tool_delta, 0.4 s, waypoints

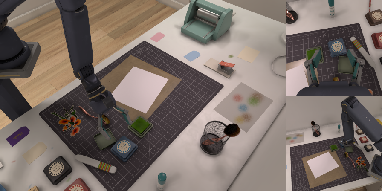R -105 645 364, 43 74 -51, -78 1 -63, 78. Camera 728, -3 78 62, 100 3 0

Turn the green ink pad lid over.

R458545490490496509500
